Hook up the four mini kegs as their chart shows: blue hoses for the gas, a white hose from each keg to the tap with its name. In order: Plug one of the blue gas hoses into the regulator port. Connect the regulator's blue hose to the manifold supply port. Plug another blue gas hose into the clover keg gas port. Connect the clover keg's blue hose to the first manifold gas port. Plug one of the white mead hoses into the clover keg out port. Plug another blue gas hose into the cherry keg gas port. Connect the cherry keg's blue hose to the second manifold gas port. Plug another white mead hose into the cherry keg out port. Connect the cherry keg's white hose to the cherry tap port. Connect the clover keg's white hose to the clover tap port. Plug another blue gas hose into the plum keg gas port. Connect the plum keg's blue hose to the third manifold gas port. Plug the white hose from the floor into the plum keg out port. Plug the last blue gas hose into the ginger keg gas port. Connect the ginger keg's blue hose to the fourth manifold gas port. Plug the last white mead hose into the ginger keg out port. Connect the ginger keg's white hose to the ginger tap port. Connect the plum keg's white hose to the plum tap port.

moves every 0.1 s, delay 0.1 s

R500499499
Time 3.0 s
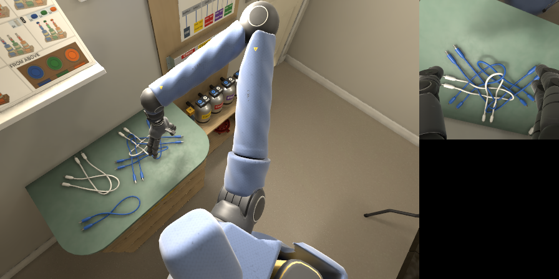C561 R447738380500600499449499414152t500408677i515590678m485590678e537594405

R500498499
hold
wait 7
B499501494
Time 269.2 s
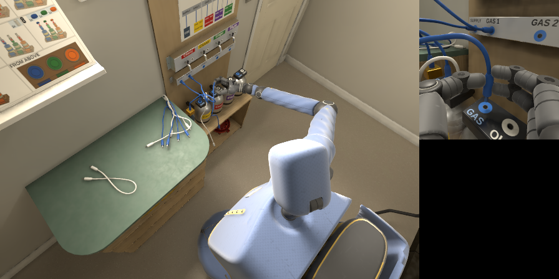C561 R515779516401504510509496599007t500484658i515512660m485514660e669728427

hold
hold
hold
hold
R501497499
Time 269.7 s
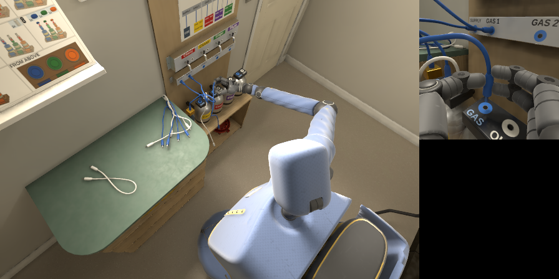C561 R515779516401504510509496599007t500484658i515512660m485514660e669728427

hold
hold
hold
R500499499
R500501498
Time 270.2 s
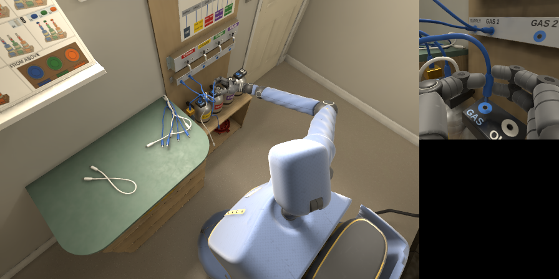C561 R515779516401504510509496599007t500484658i515512660m485514660e669728427

R500503498501500501500
R500503498
R500503498500500502500
R500503499
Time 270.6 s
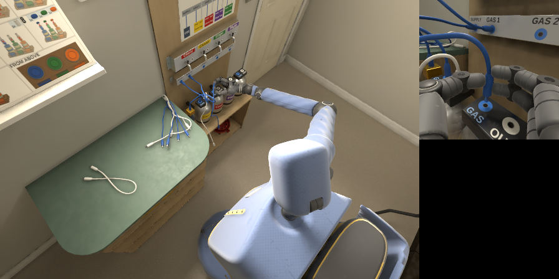C561 R515781516400503510509495599007t500484658i515512660m485514660e668730426

R501504498500500501500
R501502499
R500502499
R500502499
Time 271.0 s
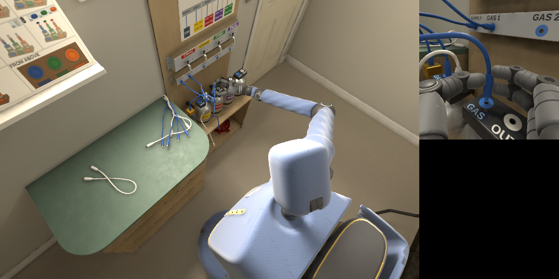C561 R515783516400501510509495599007t500484658i515512660m485514660e667732426

R500503498
R500503498
R500503499
R500503499
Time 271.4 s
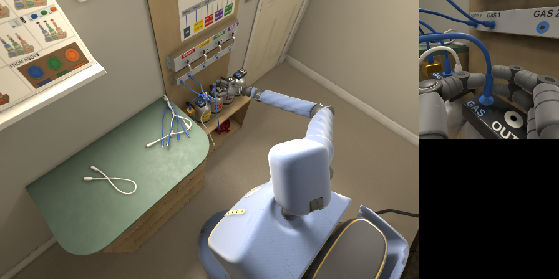C561 R515784516400501510510495599007t500484658i515512660m485514660e667733426

R500504498
R500506499500500500500
R500507499
R501505499
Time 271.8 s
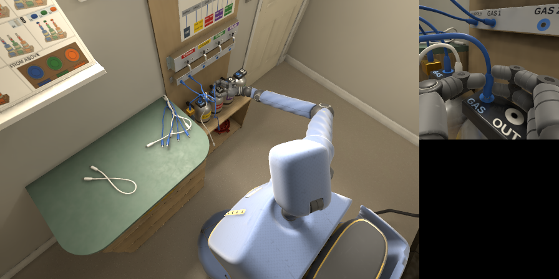C561 R515786516400501510509495599007t500484658i515512660m485514660e666734425

R501506498
R501508498t500517490i500485492m500485492
R501510499
R501511499
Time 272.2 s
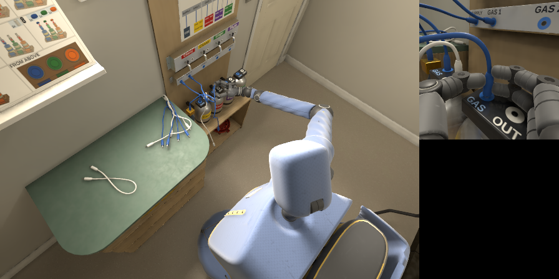C561 R515787516400501510510495599007t500484658i515512660m485514660e666735425

R500508499
R501508498
hold
hold
